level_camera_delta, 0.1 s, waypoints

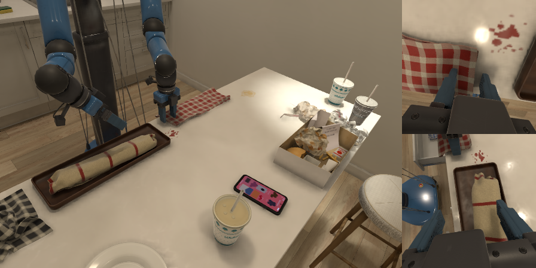R -240 514 686, 48 78 39, 72 -10 -69, 94. L -79 619 868, 5 100 3, -71 5 -70, 42. Base. Camera 1560, 6 63 78, 100 -9 0

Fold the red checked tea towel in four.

R499500500 L501504500500500500500 B500500500
